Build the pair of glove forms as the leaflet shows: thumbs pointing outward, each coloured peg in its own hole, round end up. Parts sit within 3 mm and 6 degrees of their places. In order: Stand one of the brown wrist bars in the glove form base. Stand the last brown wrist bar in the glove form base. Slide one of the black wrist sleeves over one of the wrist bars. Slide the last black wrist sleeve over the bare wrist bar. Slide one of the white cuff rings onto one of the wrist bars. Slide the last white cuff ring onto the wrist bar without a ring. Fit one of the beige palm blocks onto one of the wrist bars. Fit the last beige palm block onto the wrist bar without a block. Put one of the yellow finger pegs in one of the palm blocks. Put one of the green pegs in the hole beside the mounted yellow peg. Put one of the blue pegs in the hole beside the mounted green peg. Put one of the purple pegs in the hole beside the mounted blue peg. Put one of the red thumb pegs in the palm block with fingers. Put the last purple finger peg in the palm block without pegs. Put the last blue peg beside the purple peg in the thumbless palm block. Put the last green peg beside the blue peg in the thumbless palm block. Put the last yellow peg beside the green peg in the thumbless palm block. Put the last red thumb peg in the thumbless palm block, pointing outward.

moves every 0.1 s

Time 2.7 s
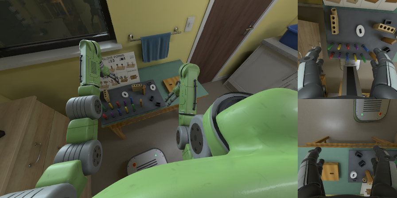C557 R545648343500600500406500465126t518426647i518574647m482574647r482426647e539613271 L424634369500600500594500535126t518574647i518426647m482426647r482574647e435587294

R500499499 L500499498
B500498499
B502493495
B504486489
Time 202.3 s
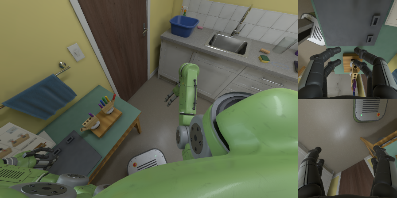C557 R545648343500600500406500465126t518426647i518574647m482574647r482426647e539613272 L365656257514596523419498559031t519524647i518476647m482476646r482525647e429614228

L481514447e488500491
L482513447e486498490
L482513447498501500500e484498489
L483514446e482497488
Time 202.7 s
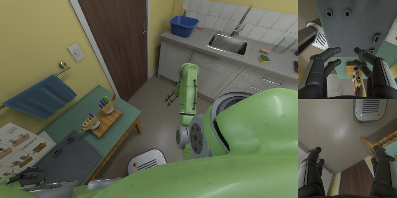C557 R545648343500600500406500465126t518426647i518574647m482574647r482426647e539613272 L356663232516596522420499560031t519524647i518476647m482476646r482525647e423613224

L484514446
L484514446499501501500
L484515446
L485515446
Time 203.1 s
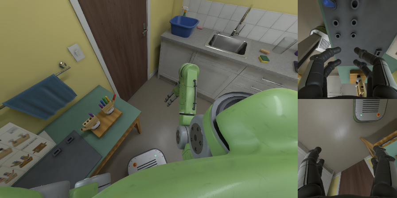C557 R545648343500600500406500465126t518426647i518574647m482574647r482426647e539613272 L349670209516596522421499561031t519524647i518476647m482476646r482525647e414613217

L486515446499501500500
L487515446
L488515448
L489515452
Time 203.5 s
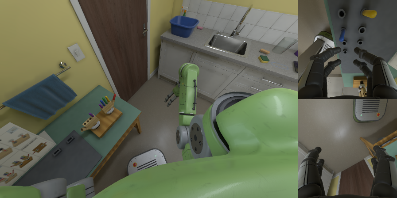C557 R546648343500600500406500465126t518426647i518574647m482574647r482426647e540613272 L344677187517596522421500561031t519524647i518476647m482476646r482525647e404612207

L492513463
L495511475
L497506488
L499501496
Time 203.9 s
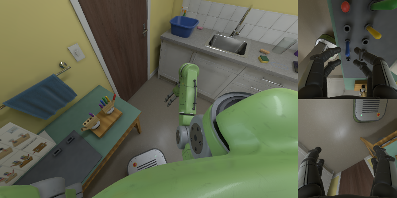C557 R546648344500600500406500465126t518426647i518574647m482574647r482426647e540613272 L341681178517596521421500561031t519524647i518476647m482476646r482525647e399611201

hold
hold
hold
hold
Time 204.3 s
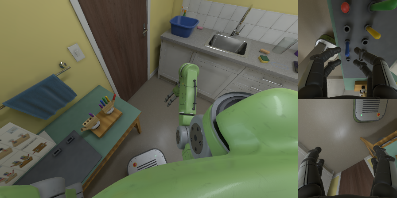C557 R546648343500600500406500465126t518426647i518574647m482574647r482426647e540613272 L341681178516597521421500561031t519524647i518476647m482476646r482525647e399611200

L501505500500501500500
L501511500
L501515501
L501517501499500501500
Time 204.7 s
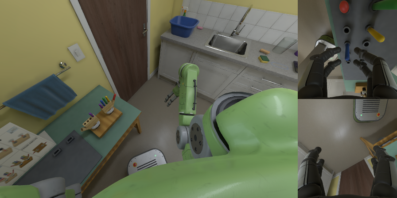C557 R546648344500600500406500465126t518426647i518574647m482574647r482426647e540613272 L341686178517596521422500562031t519524647i518476647m482476646r482525647e398613200

L501516500
L501513500
hold
L501502500
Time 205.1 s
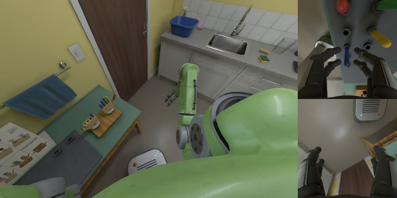C557 R546648344500600500406500465126t518426647i518574647m482574647r482426647e540613272 L341691178516597520422500562031t519524647i518476647m482476646r482525647e398615201

hold
hold
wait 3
L502499501
hold
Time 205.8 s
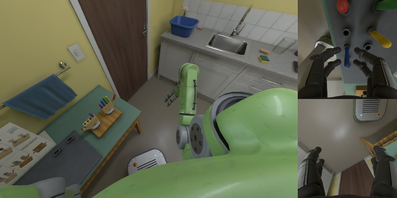C557 R546648343500600500406500465126t518426647i518574647m482574647r482426647e540613272 L341691178516597520422500562031t519524647i518476647m482476646r482525647e398616201

L501499500
hold
hold
Lm500507501r500493501
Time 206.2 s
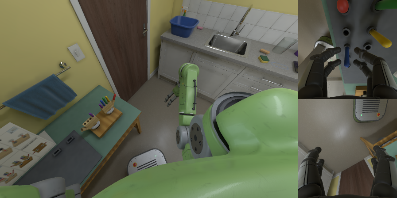C557 R546648343500600500406500465126t518426647i518574647m482574647r482426647e540613272 L341691178516597520422500562031t519524647i518476647m482476646r482525647e398616201

hold
Lm500508500r500492500
Lm500509499r500491499
hold
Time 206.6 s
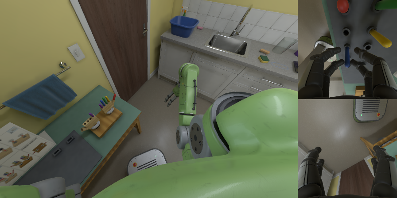C557 R546648344500600500406500465126t518426647i518574647m482574647r482426647e540613272 L341691178516597520422500562031t519524647i518476647m482485647r482516647e398616201

hold
Lm500505499r500494499
Lm500507499r500492498
Lm500510498r500489497
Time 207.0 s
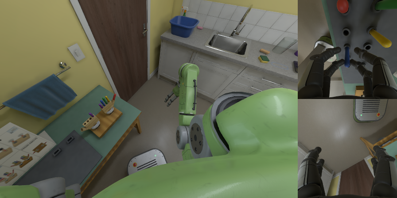C557 R546648344500600500406500465126t518426647i518574647m482574647r482426647e540613272 L341691178516597520422500562031t519524647i518476647m482486648r482513647e398616201

Lm500511497r500488496
Lm500513495r500487495
hold
L501498500
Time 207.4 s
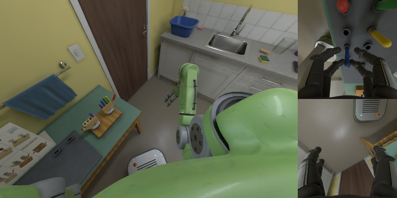C557 R545648343500600500406500465126t518426647i518574647m482574647r482426647e540613272 L341691178516597520422500562031t519524647i518476647m482487648r482513648e398615201

L501490500
L501480501
L502476505
L504478512
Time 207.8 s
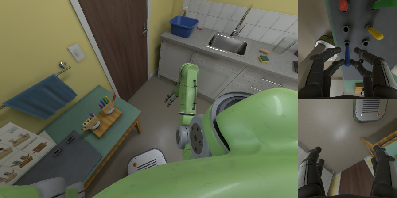C557 R546648344500600500406500465126t518426647i518574647m482574647r482426647e540613272 L341683180515597520422500562031t519524647i518476647m482487648r482513648e400614202

L507480525
L509481539
L511481547
L513481551501499499500
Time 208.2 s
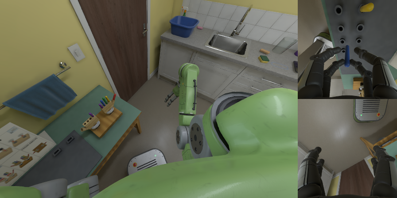C557 R546648344500600500406500465126t518426647i518574647m482574647r482426647e540613272 L345676194515597519422500562031t519524647i518476647m482487648r482513648e407614210

L514482553
L514483553501499499500
L515483552
L516483552501499499500
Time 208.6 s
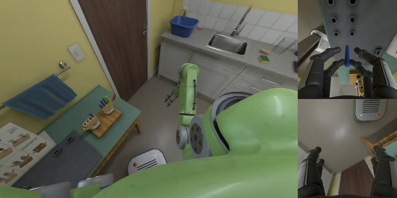C557 R545648343500600500406500465126t518426647i518574647m482574647r482426647e539613272 L351668219515597519421500561031t519524647i518476647m482487648r482513648e416614219

L516484552
L517484552
L517484552501499499500
L518484552
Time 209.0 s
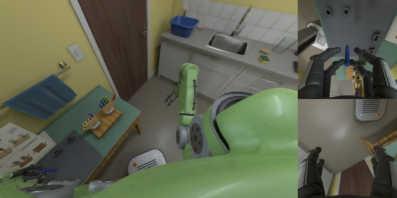C557 R545648343500600500406500465126t518426647i518574647m482574647r482426647e539613272 L357662238515597519420500560031t519524647i518476647m482487648r482513648e424614225

L518484552
L519484551502499499500
L520485551
L520485551501499499500
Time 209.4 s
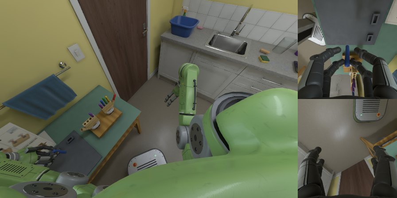C557 R545648343500600500406500465126t518426647i518574647m482574647r482426647e539613272 L366654263515597520419500559031t519524647i518476647m482487648r482513648e428614230

L520485551
L521485551501499500500
L522486551
L523488550
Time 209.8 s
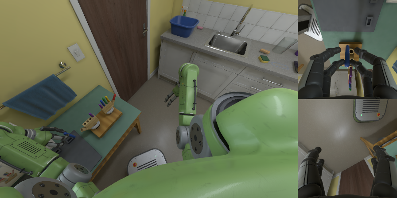C557 R545648343500600500406500465126t518426647i518574647m482574647r482426647e539613272 L375649284514597520419500558031t519524647i518476647m482487648r482513648e428614235

L524488550501499499500
L524490550e497500518
L523493548501499500500e498498518
L522498543e499498517
